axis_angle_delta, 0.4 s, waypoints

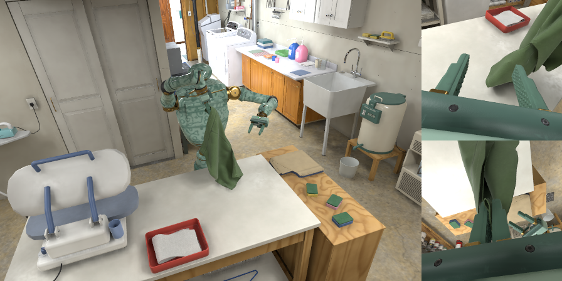R 520 -56 524, 1 23 -97, -100 6 0, 4. L 483 235 307, 68 -65 -35, -69 -73 1, 60. Base. Camera 1886 -350 1162, -84 18 -51, 25 96 -8

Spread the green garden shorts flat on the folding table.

right position: 0.0 0.0 3.9; rotation: 0.57 -0.53 0.63 0.1; gripper: 0.0
left position: 0.0 0.0 3.8; rotation: -0.14 -0.99 0.01 0.4
base: 0.0 0.0 0.0
